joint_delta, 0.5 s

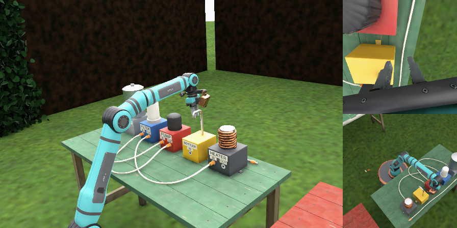R joints 9 23 62 -7 92 73, 875 -156 211, 1 -13 -99, 99 14 0, 34. Camera -646 -1195 882, 73 59 -33, 61 -79 -7

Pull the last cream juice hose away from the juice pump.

R520536542569442612500
